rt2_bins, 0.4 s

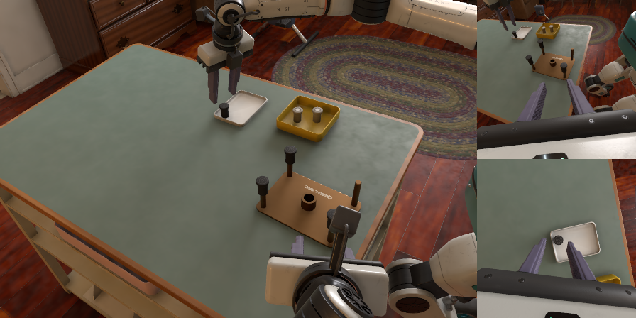R 668 -365 88, 18 -18 -97, -71 -70 0, 48. L 418 143 174, 0 -77 -64, -100 0 0, 48. Base. Camera 450 497 689, 16 -71 -69, -99 -16 -7

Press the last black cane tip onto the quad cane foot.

0 132 119 128 128 129 130 159 128 128 128 128 128 128 159 128 128 128
